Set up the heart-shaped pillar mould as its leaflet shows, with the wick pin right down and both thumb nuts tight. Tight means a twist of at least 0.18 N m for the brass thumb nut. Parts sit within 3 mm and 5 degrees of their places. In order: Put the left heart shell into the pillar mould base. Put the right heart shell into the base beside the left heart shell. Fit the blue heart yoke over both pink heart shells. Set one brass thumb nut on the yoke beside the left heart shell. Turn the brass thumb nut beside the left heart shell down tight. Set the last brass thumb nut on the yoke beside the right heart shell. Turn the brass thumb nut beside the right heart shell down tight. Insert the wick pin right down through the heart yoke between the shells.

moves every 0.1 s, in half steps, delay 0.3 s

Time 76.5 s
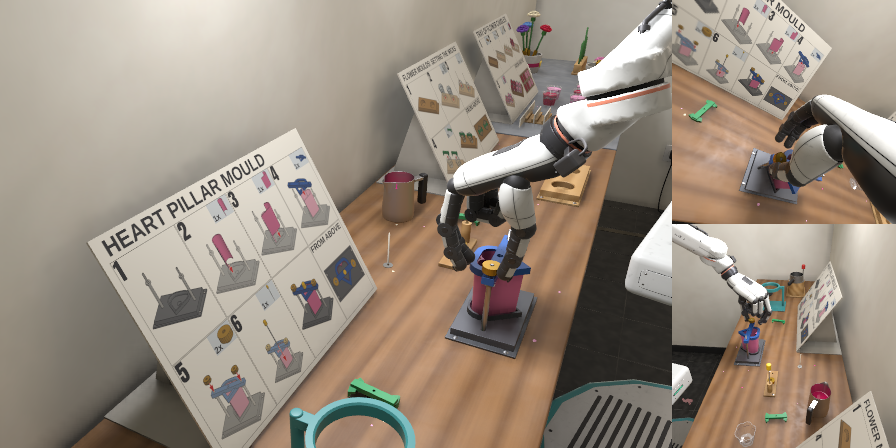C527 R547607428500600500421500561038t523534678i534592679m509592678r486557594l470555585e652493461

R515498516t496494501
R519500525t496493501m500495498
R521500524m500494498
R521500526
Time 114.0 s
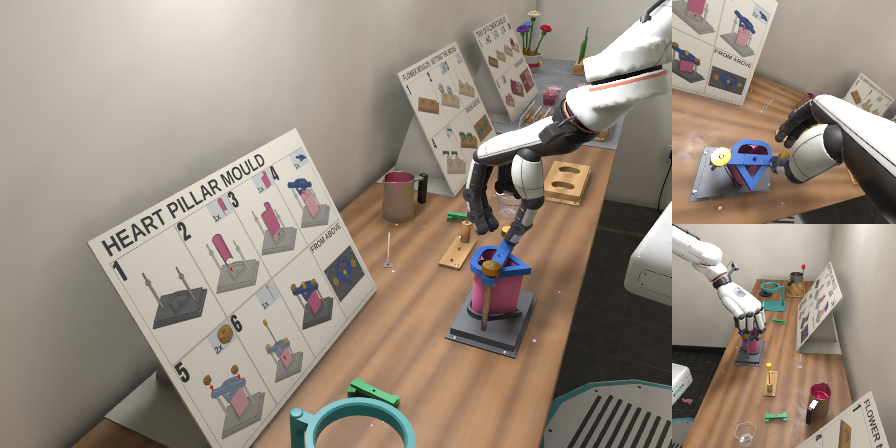C527 R562607449499600500441499581025t525546676i534592678m509592678r486557594l469556585e663490470

R527500517m500494498
R526500519m500493498
R524500518
R525500514m500499500
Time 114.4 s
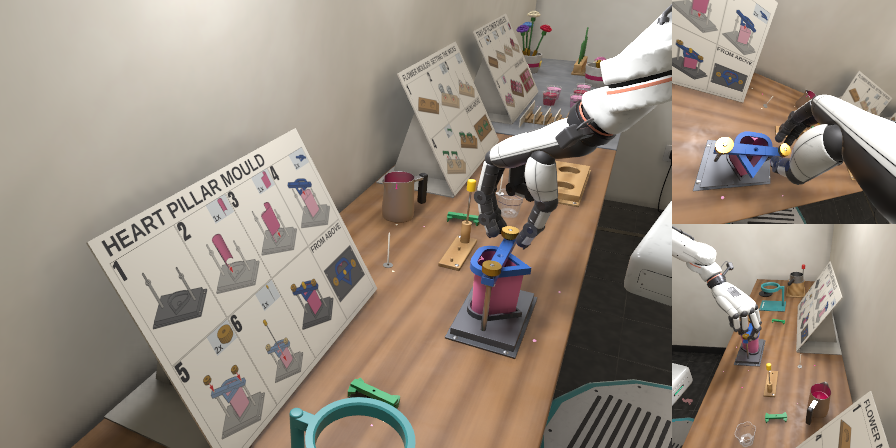C527 R566607451499600500441499580031t522541677i534592678m509596679r486557594l469556585e667490472

R508500518i499494499m500502500
R472500532i498493499
R458500529i499494499
R474498506i500500499
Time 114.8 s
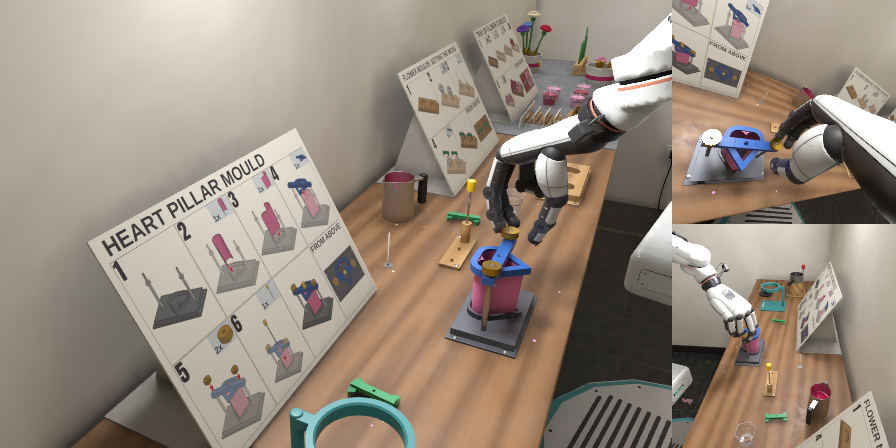C527 R571607454499600500441499581032t522540677i535597679m509590677r486557594l469556585e671489474

R486496490t502505499i501502500
R485498486t505508499
R480500489t507510499i500501501
R478498497t508512498
